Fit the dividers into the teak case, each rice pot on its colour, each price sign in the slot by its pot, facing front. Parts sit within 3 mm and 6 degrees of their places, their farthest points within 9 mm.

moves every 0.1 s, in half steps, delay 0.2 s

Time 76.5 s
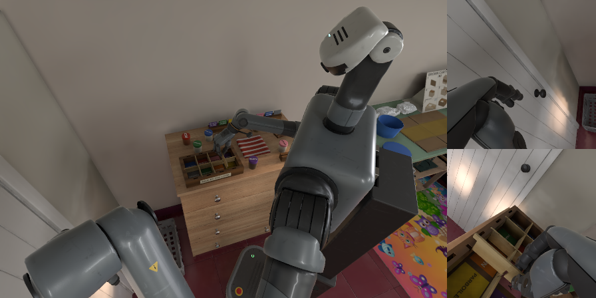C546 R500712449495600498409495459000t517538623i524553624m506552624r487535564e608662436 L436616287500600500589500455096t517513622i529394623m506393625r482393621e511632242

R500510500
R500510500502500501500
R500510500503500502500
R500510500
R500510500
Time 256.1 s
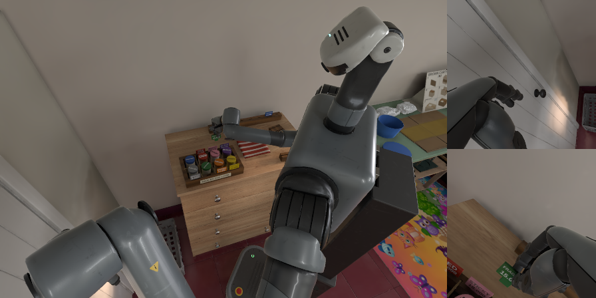C546 R494694463498600506461494592000t517540623i524556625m506555624r486542556e592669429 L436616287500600500589500455096t517513622i529394623m506393625r482393621e511632242

R481496390e471514462
R480498392e469512461
R481512400e474508461
R485530415e482506467
R489546443
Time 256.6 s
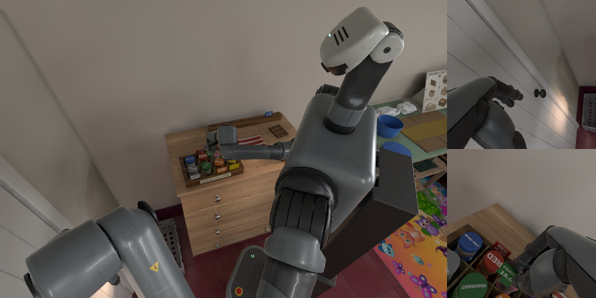C546 R489692433498600506460493591000t517540623i524556625m506555624r486543556e585672420 L436616287500600500589500455096t517513622i529394623m506393625r482393621e511632242

R495550469
R498542489
R500528500
R502512501
hold
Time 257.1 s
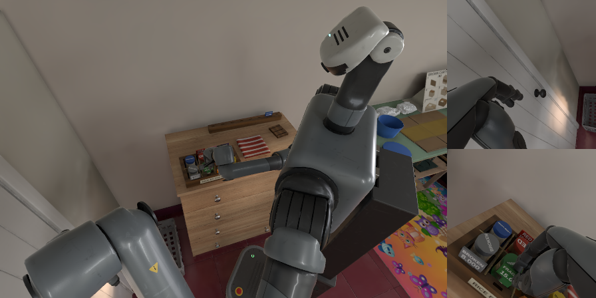C546 R486703419498600506460493591000t517540623i524556625m506555624r486543556e584673414 L436616287500600500589500455096t517513622i529394623m506393625r482393621e511632242

hold
hold
R502508501502498504500
R503514500504498508500
R503514500503500507500
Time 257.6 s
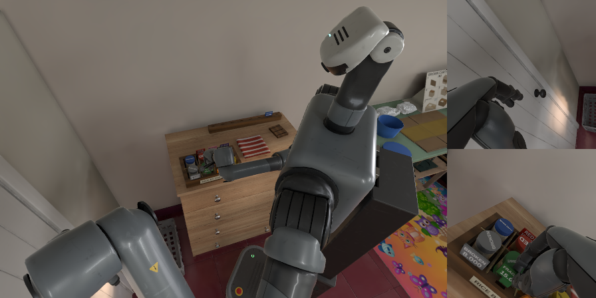C546 R486704419498600506460494591000t517540623i524556625m506555624r486543556e584673414 L436616287500600500589500455096t517513622i529394623m506393625r482393621e511632242

R501508498
R500506500
R500506500
R500506500
R500506500
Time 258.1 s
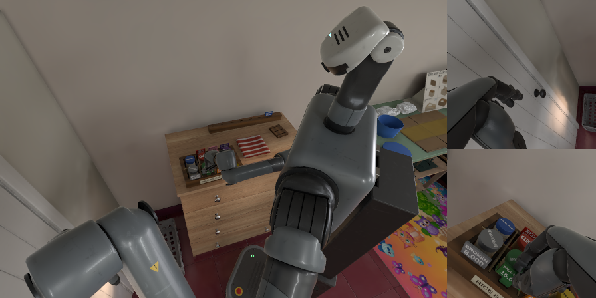C546 R487707419494600508460490591000t517540623i524556625m506555624r486543556e586673414 L436616287500600500589500455096t517513622i529394623m506393625r482393621e511632242

hold
hold
hold
R501502498504500501500
R502506497509498501500
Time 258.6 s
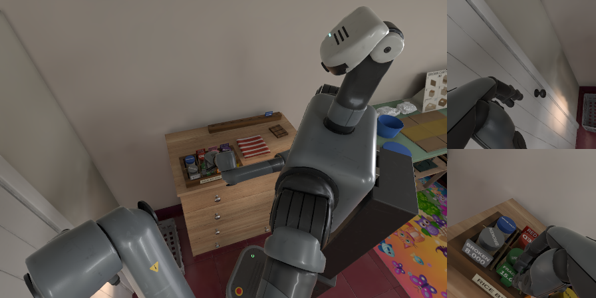C546 R486708419494600508460490591000t517540623i524556625m506555624r486543556e587673414 L436616287500600500589500455096t517513622i529394623m506393625r482393621e511632242

R502506497509500501500
R501504498506500502500
hold
R500502500
hold
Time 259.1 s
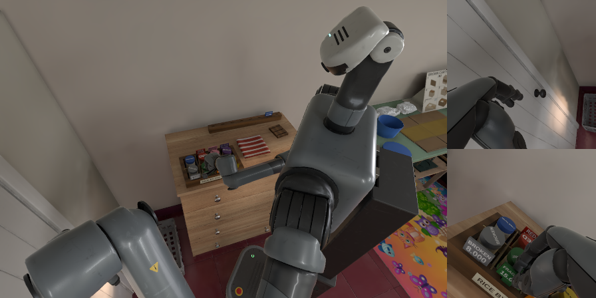C546 R487709419492599513459485590000t517540623i524556625m506555624r486543556e587673414 L436616287500600500589500455096t517513622i529394623m506393625r482393621e511632242

hold
Rt498497499i500499500m500503500
Ri500499500
Ri500500499m500503500
Rt499496499m500503500
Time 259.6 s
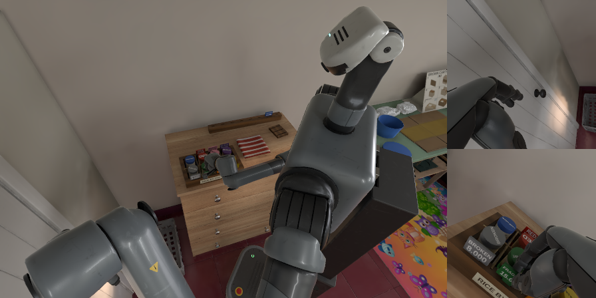C546 R487710419492599513459485590001t516538623i524556625m506556624r486543556e587673414 L436616287500600500589500455096t517513622i529394623m506393625r482393621e511632242

Rt499494500m500501500
Rt498492500m500499500
Rt499497501
Ri500501501
hold
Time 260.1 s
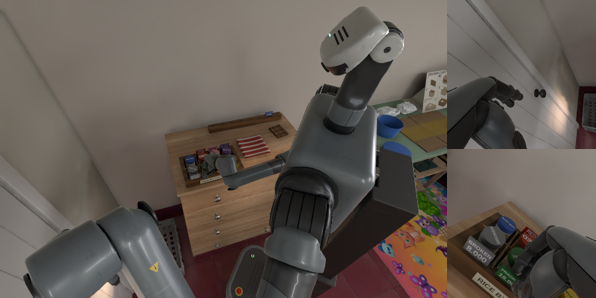C546 R487710419492599513459485590010t514531623i524556624m506558624r486543556e587673414 L436616287500600500589500455096t517513622i529394623m506393625r482393621e511632242

hold
hold
R500490500t503500501i500505500m500505501r500498508
R502478501
R506466509t503500500m500504500
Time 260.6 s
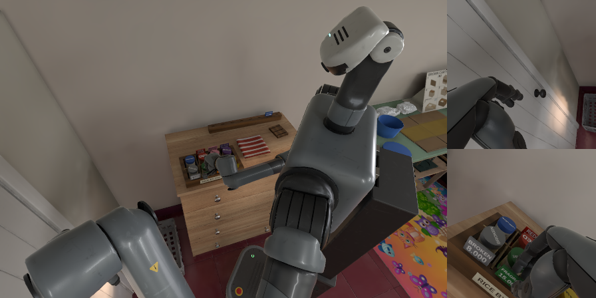C546 R487709419493599513459485590010t514531623i524557625m506557624r486543556e587673414 L436616287500600500589500455096t517513622i529394623m506393625r482393621e511632242

R512460521r500499505
R526466546e523494526
R540476568498502499500e542490538
R550488585
R554496593
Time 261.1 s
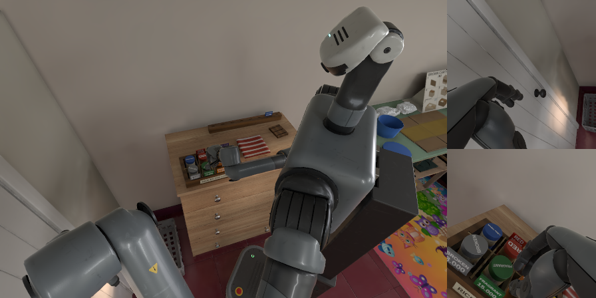C546 R490701425493599513459485590014t517531623i525562625m506562624r487540566e589672417 L436616287500600500589500455096t517513622i529394623m506393625r482393621e511632242

R555500594498500499500
R557500593e564472534
R557500593e563468533
R557502593500502500500e559466528
R558502591498502499500e557464524
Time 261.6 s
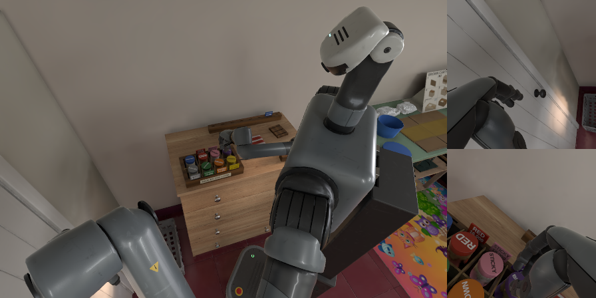C546 R505700450494599511460487591014t517531623i525562625m506562624r487540567e606667426 L436616287500600500589500455096t517513622i529394623m506393625r482393621e511632242

R561500590e555462520
R562500592e553462516
R562502589500502497500e548462515
R563502587e545460513
R566502587e542460510
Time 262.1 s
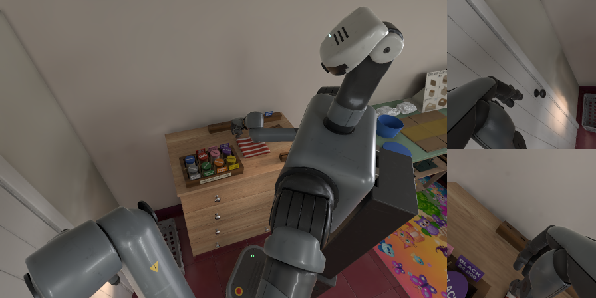C546 R521700475494599510460489591014t517531623i525562625m506562624r487540567e622657432 L436616287500600500589500455096t517513622i529394623m506393625r482393621e511632242

R568502586500502500500e541460508
R568500584498502499500
R569500582
R572502581
R573502580498500499500e526460512
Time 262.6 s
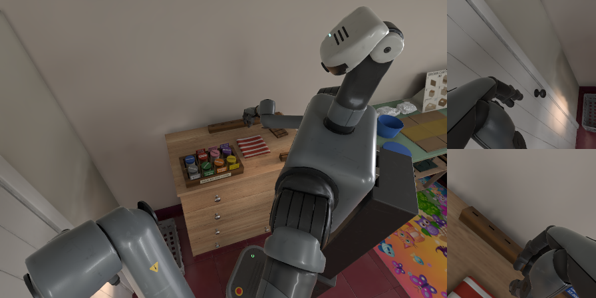C546 R539700498496600509461490592014t517531623i525562625m506562624r487540567e633646435 L436616287500600500589500455096t517513622i529394623m506393625r482393621e511632242

R574502578e523458516
R574500578498502499500e518460516
R575500577e512466514
R577500578e510464517
R578502576
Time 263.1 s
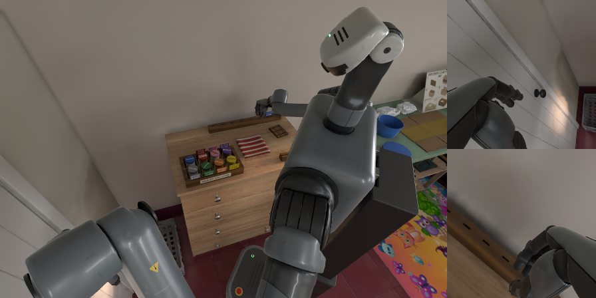C546 R558701519497600507462492592014t517531623i525562625m506562624r487540567e639636439 L436616287500600500589500455096t517513622i529394623m506393625r482393621e511632242

R573504570498502499500
R568508564
R554514551
R539520538501500498500
R520520520
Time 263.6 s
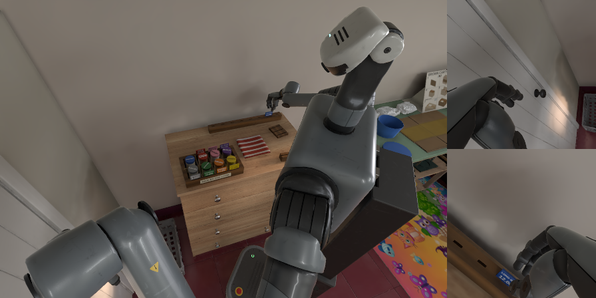C546 R578702538497600506462494592014t517531623i525562625m506562624r487540567e640627444 L436616287500600500589500455096t517513622i529394623m506393625r482393621e511632242

R508518506
hold
hold
R498500499
hold
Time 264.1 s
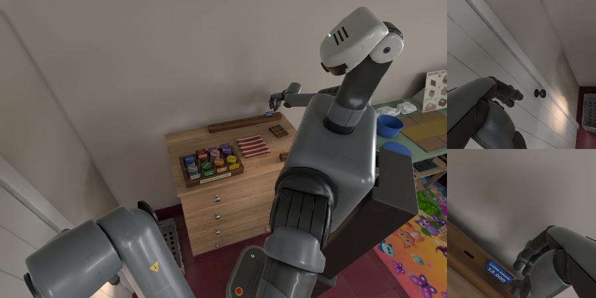C546 R582706542498600506462493592014t517531623i525562625m506562624r487540567e638627446 L436616287500600500589500455096t517513622i529394623m506393625r482393621e511632242

R497502500t500497500i500503500m500503500
R482506504t500495500i501505500m500506500
R469514505500498500500
R475520504
R492524501
